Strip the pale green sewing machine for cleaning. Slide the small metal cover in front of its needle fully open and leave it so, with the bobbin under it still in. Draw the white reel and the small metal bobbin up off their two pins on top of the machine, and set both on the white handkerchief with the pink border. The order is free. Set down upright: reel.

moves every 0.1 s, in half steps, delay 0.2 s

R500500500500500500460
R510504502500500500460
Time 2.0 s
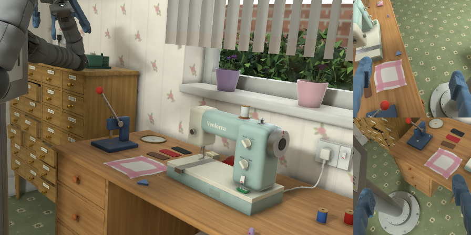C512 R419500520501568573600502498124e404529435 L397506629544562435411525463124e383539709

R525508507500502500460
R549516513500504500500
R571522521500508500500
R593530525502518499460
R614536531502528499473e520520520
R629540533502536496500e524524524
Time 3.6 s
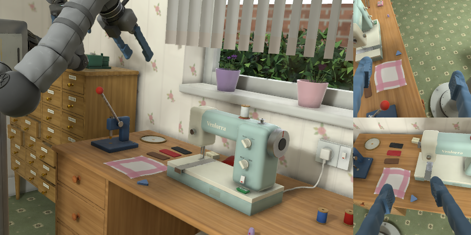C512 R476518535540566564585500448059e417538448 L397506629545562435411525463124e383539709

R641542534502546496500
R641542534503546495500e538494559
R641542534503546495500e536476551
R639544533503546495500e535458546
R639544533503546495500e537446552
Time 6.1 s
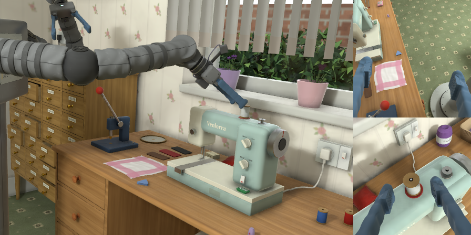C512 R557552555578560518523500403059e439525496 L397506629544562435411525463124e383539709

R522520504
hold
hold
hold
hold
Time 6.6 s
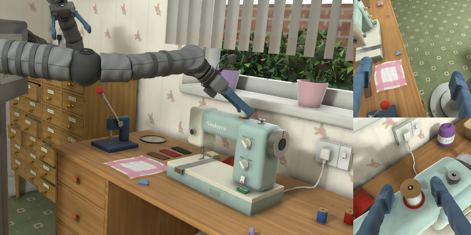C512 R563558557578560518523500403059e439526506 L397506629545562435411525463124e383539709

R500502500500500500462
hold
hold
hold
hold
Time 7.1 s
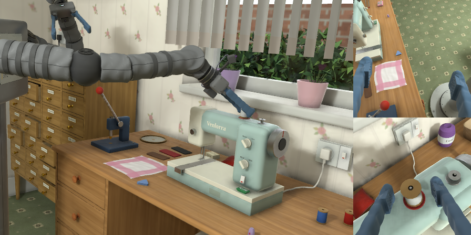C512 R564558557578560518523500403059e439526506 L397506629544561435411525463124e383539709

hold
hold
R500498500500500500494
hold
hold
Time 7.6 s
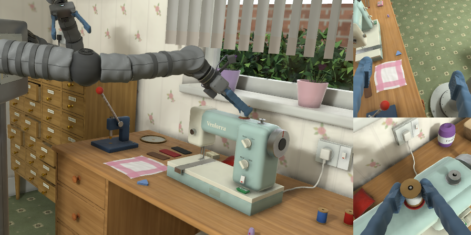C512 R564558557578560518523500403026e439526506 L397506629544561435411525463124e383539709

R500500500
R500498500
R500482500
R500464500
R500444500
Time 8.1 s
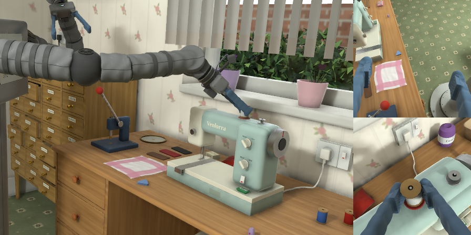C512 R564558557578560518523500403025e439526506 L397506629544561435411525463124e383539709

R497434500
R490426506
R473424515500498500500
R442440534500492500500
R410462555500486500500
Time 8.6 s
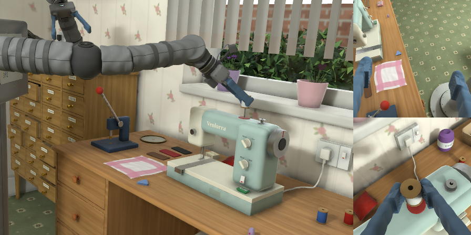C512 R563549557578560518523500403025e439521506 L397506629544562435411525463124e383539709

R385492568500480500500
R371512577501474502500
R365524580500470503500
R364530581500468503500
R364532581500468503500
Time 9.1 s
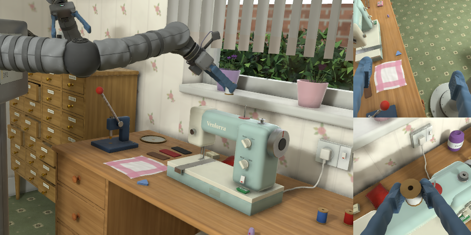C512 R547541567577559525531500405025e439520494 L397506629544561435411525463124e383539709

R365538583501468502500
R369548581501468502500
R374556583501468502500
R378568582498468501500
R384576582498468501500
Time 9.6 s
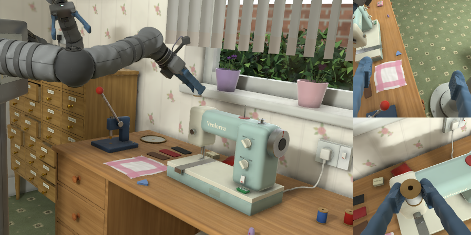C512 R522547582570560540549500413025e437525484 L397506629544561435411525463124e383539709

R391586579500468500500
R398594578501468502500
R405606574501468502500
R414612572501468502500
R420618569500470500500
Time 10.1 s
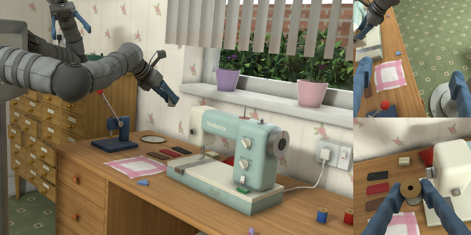C512 R499562597560560553566500425025e435535484 L397506629544561435411525463124e383539709

R426624567500470500500
R429626564500470500500
R432630562500470500500
R435632559500470500500
R441632554500474500500e474568531
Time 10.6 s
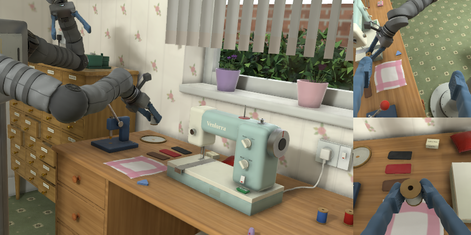C512 R484585611548560564580500440025e432550488 L397506629544562435411525463124e383539709

R451628545500480500500e474564531
R461620537500486500500e471562531
R471608525e470558526
R480596517e471552522
R488578508e475542517
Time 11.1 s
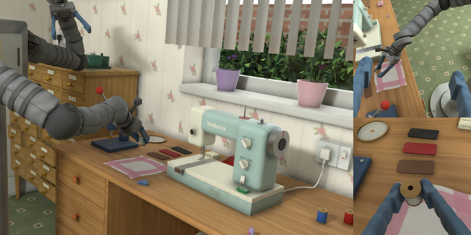C512 R473610621537560571589500454025e427563495 L397506629545562435411525463124e383539709

R494562505e481532511
R497544503e487522509
R500532500e491514505
Re494508502
hold
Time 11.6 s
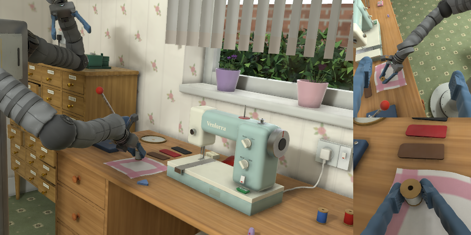C512 R470625623535561571590500456025e422572498 L397506629545562435411525463124e383539709

hold
hold
R500500500500500500524
hold
hold
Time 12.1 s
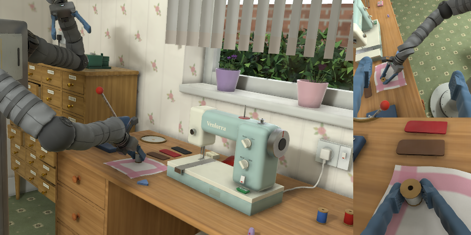C512 R471627623536561571590500456025e422573499 L397506629544561435411525463124e383539709

hold
hold
hold
R497484497
R498464494
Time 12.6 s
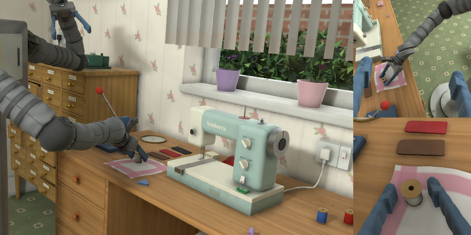C512 R471627623536561571590500456049e422573499 L397506629544561435411525463124e383539709

R497434487
R498410483e525456468
R509388474502504499500e530442461
R522376465502508499500
R539370456502514499500
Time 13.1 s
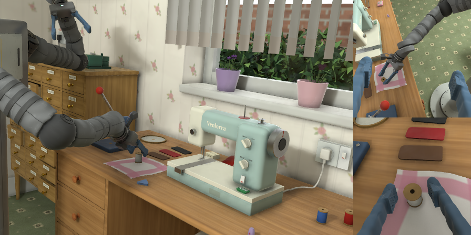C512 R470619622536560571589500455049e424570496 L397506629544561435411525463124e383539709

R552370450502520499500
R562370446503524497500
R569374443503528497500
R574376441503530497500e520434472
R575378440502530496500e520430474
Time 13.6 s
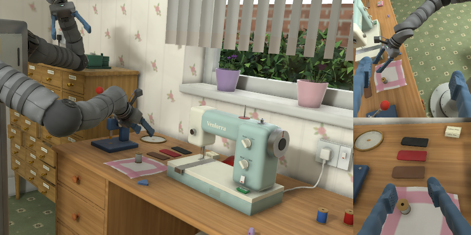C512 R477595613543559568585499447049e429558488 L397506629544561435411525463124e383539709

R577380436503530495500e519430476
R580386431503530495500
R586394422503530495500
R591402419503530495500
R595412415502530496500
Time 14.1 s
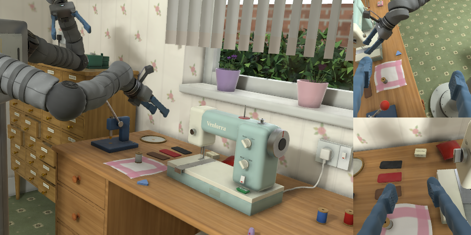C512 R492572602557557559573498432049e433545483 L397506629544561435411525463124e383539709

R597420408503532497500
R601432402503532497500
R602442398503532495500
R605454395503532495500
R605462393503530495500
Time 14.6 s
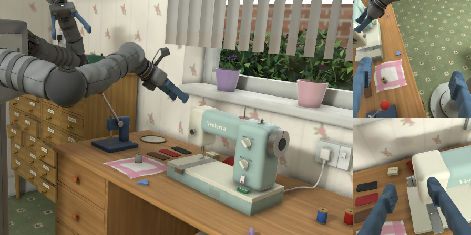C512 R510554585569554548558498418049e433535478 L397506629545561435411525463124e383539709

R607468391503530495500
R609474387502530496500
R609480387502532496500
R610482389503532495500
R612492395503532495500e509478516
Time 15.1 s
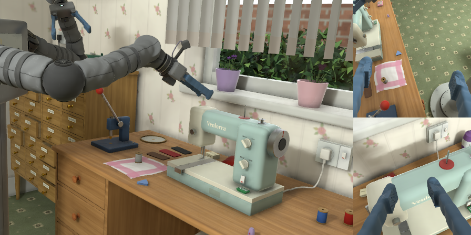C512 R531547564579551534540499408049e433532475 L397506629545561435411525463124e383539709

R616502402503530495500e512474529
R618520419502526496500e517478547
R617536436502520496500e521482564
R605548456500514497500
R592554475
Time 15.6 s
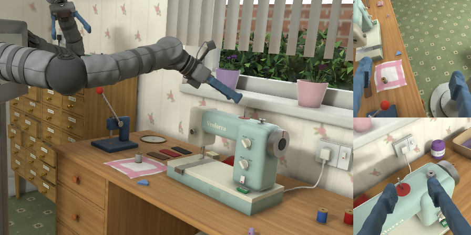C512 R553546545586548518521500402049e435528479 L397506629545562435411525463124e383539709

R574552491
R558550500
R542542506
R529532506
R517522507
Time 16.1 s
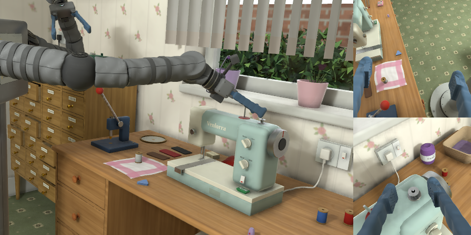C512 R571555539587548513515500401049e438528495 L397506629545562435411525463124e383539709

hold
hold
hold
hold
hold
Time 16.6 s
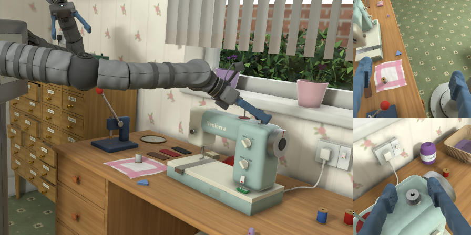C512 R574559540587547513515500401049e439529503 L397506629544562435411525463124e383539709

R500500500500500500464
hold
hold
hold
hold
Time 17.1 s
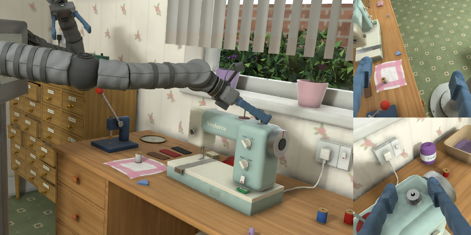C512 R574559540587547513515500401049e439529503 L397506629544561435411525463124e383539709

hold
hold
R500500500500500500495
hold
hold
